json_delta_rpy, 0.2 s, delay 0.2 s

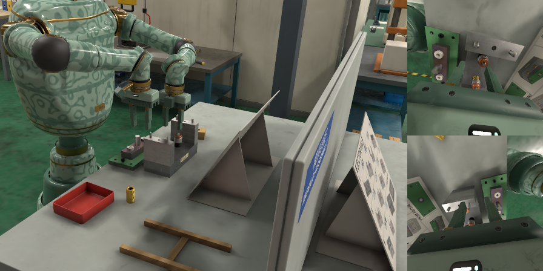R 405 -126 177, 0 4 -100, -100 1 0, 42. L 439 35 125, -1 -2 -100, 100 -2 -1, 46. Base. Camera 1040 -1167 687, -34 85 -41, 92 39 5

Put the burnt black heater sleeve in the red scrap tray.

{"right": {"position": {"x": 14.7, "y": -8.4, "z": -7.6}, "rotation": {"roll": -0.5, "pitch": 0.2, "yaw": 0.1}}, "left": {"position": {"x": 2.1, "y": -0.1, "z": -3.0}, "rotation": {"roll": 0.3, "pitch": -0.1, "yaw": 0.0}}}
